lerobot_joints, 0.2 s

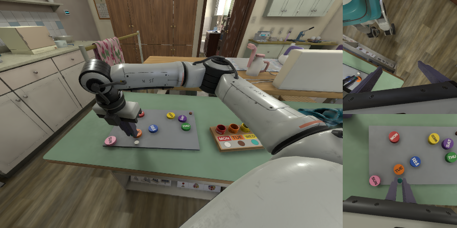R joints 95 18 -87 93 -96 99 116, 486 -68 1006, 15 -13 -98, -68 -74 -1, 16. L joints 129 55 -95 104 120 -110 54, 380 270 1183, 0 0 -100, 0 100 0, 128. Torso joints 384. Head -32 40. Camera 143 -44 1363, 65 -40 -64, -52 -85 0
{"right_j1.pos": 95.0, "right_j2.pos": 18.0, "right_j3.pos": -87.0, "right_j4.pos": 92.6, "right_j5.pos": -95.7, "right_j6.pos": 99.2, "right_j7.pos": 116.3, "right_grip.pos": 13, "left_j1.pos": 129.3, "left_j2.pos": 55.0, "left_j3.pos": -95.2, "left_j4.pos": 104.4, "left_j5.pos": 119.6, "left_j6.pos": -110.0, "left_j7.pos": 53.7, "left_grip.pos": 100, "t1.pos": 383.9, "pan.pos": -31.5, "tilt.pos": 40.0}

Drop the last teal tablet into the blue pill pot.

{"right_j1.pos": 95.7, "right_j2.pos": 27.0, "right_j3.pos": -85.7, "right_j4.pos": 101.8, "right_j5.pos": -93.4, "right_j6.pos": 101.4, "right_j7.pos": 118.9, "right_grip.pos": 12, "left_j1.pos": 129.3, "left_j2.pos": 55.0, "left_j3.pos": -95.2, "left_j4.pos": 104.3, "left_j5.pos": 119.6, "left_j6.pos": -110.1, "left_j7.pos": 53.7, "left_grip.pos": 100, "t1.pos": 383.8, "pan.pos": -31.4, "tilt.pos": 40.1}
